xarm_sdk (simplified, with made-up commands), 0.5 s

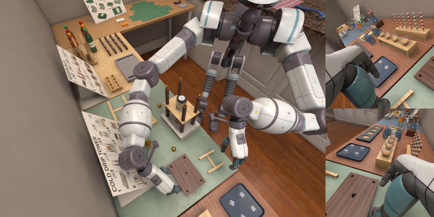R 910 -161 79, -31 27 -91, 63 78 1, 38, tips 22 18 153, 22 98 154, 9 55 93. L 755 52 150, 10 -1 -99, -85 -53 -8, 37, tips 22 -18 153, 21 -98 154, 8 -54 93. Base. Camera 1050 -130 861, -53 -22 -82, -33 94 -4
right.set_servo_cartesian([910.2, -161.0, 78.7, 179.3, -24.0, 141.2])
right.set_gripper_position(272)
right.move_thumb(21.7, 17.8, 153.2)
right.move_index(21.9, 97.9, 154.5)
right.move_middle(8.7, 54.5, 92.9)
left.set_servo_cartesian([754.7, 51.6, 150.3, -175.5, -3.6, -58.4])
left.set_gripper_position(268)
left.move_thumb(21.7, -18.3, 153.0)
left.move_index(21.4, -98.0, 154.5)
left.move_middle(8.3, -54.3, 92.8)
base.move(0.0, 0.0, 0.0)

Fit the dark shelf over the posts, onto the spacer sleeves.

right.set_servo_cartesian([910.4, -161.0, 79.2, 179.2, -24.0, 141.2])
right.set_gripper_position(273)
right.move_thumb(21.7, 17.5, 153.2)
right.move_index(21.9, 98.1, 154.5)
right.move_middle(8.7, 54.5, 93.1)
left.set_servo_cartesian([788.2, -59.1, 83.7, -179.2, -1.2, -40.6])
left.set_gripper_position(265)
left.move_thumb(21.7, -18.1, 153.0)
left.move_index(21.4, -98.1, 154.5)
left.move_middle(8.3, -53.6, 93.0)
base.move(0.0, 0.1, 0.0)
